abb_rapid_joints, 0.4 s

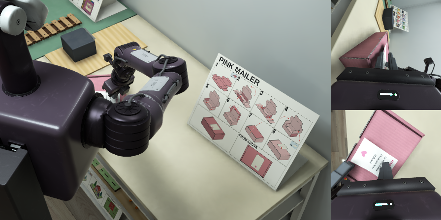R joints 74 6 -104 56 -46 -1 79, 586 54 885, 18 33 -93, 87 -49 0, 0. L joints -9 1 -41 83 56 1 90, 503 113 895, 94 27 -20, 24 -12 96, 13. Torso joints 846. Base. Camera -522 -505 2090, 66 21 -73, 30 -95 0
T_ROB_R: MoveAbsJ [73.7,6.1,-104.2,55.8,-45.9,-0.6,79.2], vmax, fine, tool0;
T_ROB_R: g_MoveTo 0.0;
T_ROB_L: MoveAbsJ [-9.4,1.4,-41.0,82.8,56.5,1.3,89.8], vmax, fine, tool0;
T_ROB_L: g_MoveTo 13.0;
Set_torso [845.8];
Set_base [0.0,0.0,0.0];

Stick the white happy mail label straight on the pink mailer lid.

T_ROB_R: MoveAbsJ [74.6,5.7,-103.0,58.0,-47.7,-2.4,81.1], vmax, fine, tool0;
T_ROB_L: MoveAbsJ [-18.9,2.9,-46.0,93.2,61.8,5.0,84.9], vmax, fine, tool0;
T_ROB_L: g_MoveTo 40.0;
Set_base [0.1,-0.2,0.0];
